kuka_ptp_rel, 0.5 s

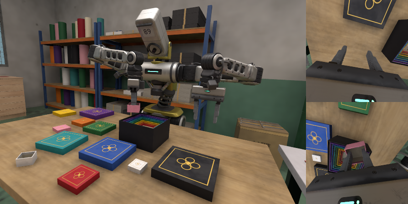R joints 105 5 -97 92 -75 84 -34, 382 54 946, 0 0 -100, -88 -48 0, 30. L joints 91 82 -83 115 94 -97 34, 361 372 938, 0 0 -100, 1 -100 0, 61. Torso joints 353. Base. Camera 951 453 1097, -87 -46 -19, -47 88 5

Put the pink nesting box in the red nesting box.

R: PTP_REL {A1 -1.80, A2 -5.21, A3 1.44, A4 -6.60, A5 -1.55, A6 1.71, A7 -20.81}
R: GRIP(33.3)
